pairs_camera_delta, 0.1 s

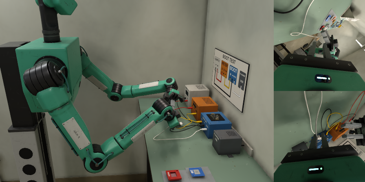R 211 172 1256, 46 45 76, -30 -73 61, 15. L 185 110 1320, -11 70 -70, 43 -61 -67, 25. Base. Camera 1530, -2 -94 -34

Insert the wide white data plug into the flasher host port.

R: position x=+33 y=+24 z=-15 rotation rx=-7.4 ry=+5.1 rz=-1.0 grip=-15 | L: position x=-22 y=+1 z=+0 rotation rx=-1.2 ry=-8.9 rz=+1.2 | base forward=+0 left=+0 turn_left=+0.0
